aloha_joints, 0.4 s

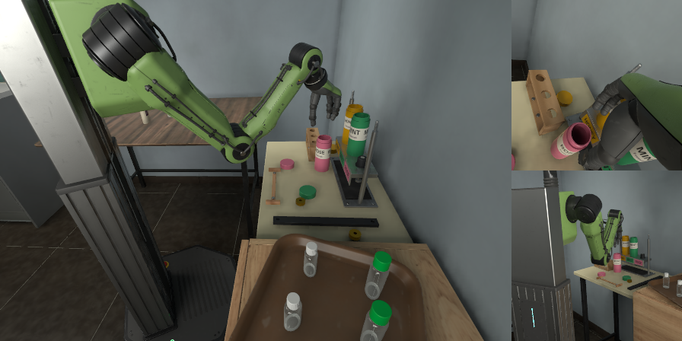R joints 31 -8 108 -103 -12, 574 -90 973, 0 0 -100, 97 24 0, 64, tips 15 7 124, 24 86 125, 6 86 125, -10 40 66. Torso joints 702. Base. Camera 106 -739 1292, 28 79 -55, 93 -37 -6
[0.543, -0.146, 1.889, -1.805, -0.208, 0.67, 0.015, 0.007, 0.124, 0.024, 0.086, 0.125, 0.006, 0.086, 0.125, -0.010, 0.040, 0.066, 0.702, 0.000, 0.000, 0.000]

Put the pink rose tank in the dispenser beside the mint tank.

[0.518, -0.135, 1.804, -1.693, -0.199, 0.67, 0.015, 0.007, 0.124, 0.024, 0.086, 0.125, 0.006, 0.086, 0.125, -0.010, 0.040, 0.065, 0.702, 0.000, 0.000, 0.001]
